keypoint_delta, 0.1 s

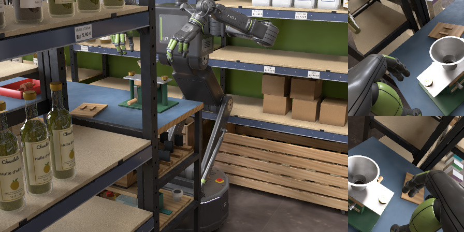R -200 391 2004, 17 98 -8, -39 -1 -92, 60, tips 15 9 124, 24 84 126, 7 84 125, -10 40 64, -22 40 58. L 14 392 1877, -14 98 14, 70 0 71, 61, tips 15 -9 125, 24 -85 125, 6 -85 125, -10 -40 65, -21 -39 59. Base. Camera 607, 0 32 95, 100 1 0

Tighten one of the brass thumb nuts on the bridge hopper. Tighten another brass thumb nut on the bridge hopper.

R498498502500500500500501500t500500500i500501500m500500500r500500502l500500500 L501498500497500497504500503t500500500i500500500m500500500r500500500l500500500 B500500500
